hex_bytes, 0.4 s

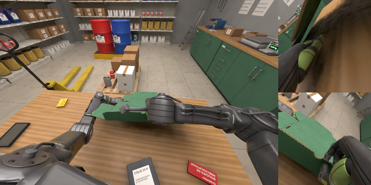R 48 396 271, 1 100 5, 4 -5 100, 0, tips 18 38 105, 19 51 108, 7 45 63, -10 43 56, -22 42 51. L -132 656 514, 33 94 4, -92 33 -22, 28, tips 57 -104 74, 26 -140 101, 4 -153 102, -17 -144 98, -39 -120 89. Base. Head 19 42. Camera 1420, 0 67 74, 100 0 0

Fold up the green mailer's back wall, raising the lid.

80A780B52800800800FFF800800800800800800800800800800800800800800800800800800800800800B4A800800800800800800800800800800800800800800800800800800800800
